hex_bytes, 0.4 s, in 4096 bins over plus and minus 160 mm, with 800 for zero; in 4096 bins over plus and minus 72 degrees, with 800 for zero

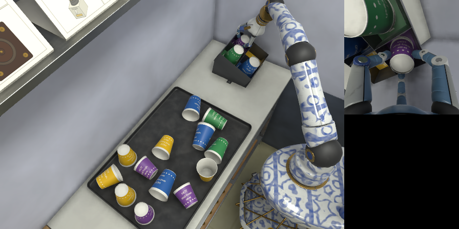R 295 955 1074, -32 92 23, 14 -20 97, 52, tips 0 -34 146, 30 17 146, -30 17 146. Base. Camera 1111, -6 83 56, 100 7 0

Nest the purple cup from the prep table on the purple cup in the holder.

8038028488008008009578007B68018388217FF7CD816801800800800
